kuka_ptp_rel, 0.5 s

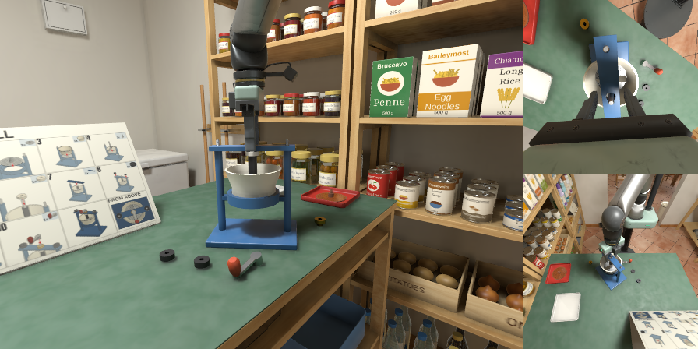R joints 11 38 -19 76 12 68 -67, 594 -241 218, -1 0 -100, -58 82 0, 48. Torso joints 579. Base. Camera 166 212 292, 65 -73 -22, -75 -66 -2

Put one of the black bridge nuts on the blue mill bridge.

PTP_REL {A1 -1.61, A2 -1.81, A3 -2.19, A4 -3.78, A5 0.37, A6 5.87, A7 -0.45}
GRIP(41.7)
